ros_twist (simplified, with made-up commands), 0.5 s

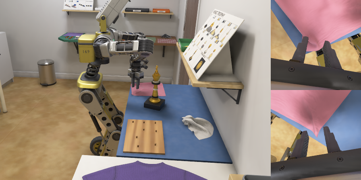R 269 -104 65, 0 0 -100, 71 -71 0, 33. L 288 53 72, 6 -6 -100, -67 -74 0, 33. Base. Camera 204 -1715 751, 4 91 -41, 100 -3 2

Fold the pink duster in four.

right_twist: {linear: {x: 0.006, y: 0.019, z: 0.031}, angular: {x: 0.00, y: -0.01, z: -0.47}}
right_gripper: {position: 0.033}
left_twist: {linear: {x: 0.151, y: -0.010, z: 0.017}, angular: {x: 0.04, y: 0.09, z: 0.56}}
left_gripper: {position: 0.033}
cmd_vel: {linear: {x: 0.000, y: 0.000}, angular: {z: 0.000}}
